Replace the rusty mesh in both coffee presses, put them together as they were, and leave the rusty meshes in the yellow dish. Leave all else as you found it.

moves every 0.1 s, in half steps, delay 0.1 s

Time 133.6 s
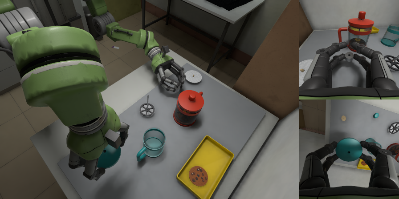C553 R474593283500600500549500587054t519465646i518535646m482535646r482464646e425556337 L527624362553524419416500445009t518513645i518487645m482483647r482519647e440625466

Ri498488498m498489498r498513498 L466426485500512500500
Ri498488498m498489498r498513498 L459426481500516500500
Ri498488498m498489498r498513498 L451434472499520501500
Ri498488498m498488498r498513498 L446452461497524500500
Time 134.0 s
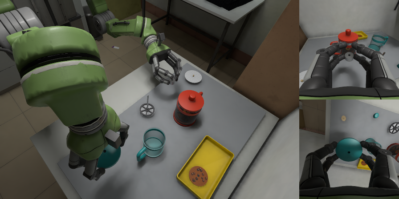C553 R474593283500600500549500587054t519465646i518535646m482535646r482464646e425556337 L520610358545525414411500454009t518513645i518487645m482483647r482519647e442623465

Ri498488498m498488498r498513498 L441470454499528499500
Ri498488498m498489498r498513498 L440488452500530500500
Ri498488498m498489498r498513498 L444496454500528500500
Ri498488498m498489498r498513498 L451500458500526500500
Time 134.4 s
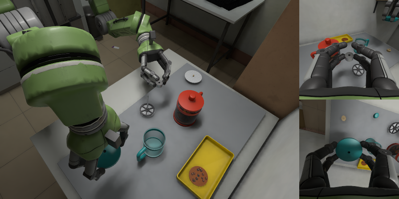C553 R474593283500600500549500587054t519465646i518535646m482535646r482464646e425556337 L507605348527524407404500472009t518513645i518487645m482483647r482519647e445621462

Ri498488498m498488498r498513498 L458502465500522500500
Ri498488498m498488498r498513498 L474510478500514500500
Ri498488498m498489497r498513498 L486516491500508500500
Ri498488498m498489497r498513498
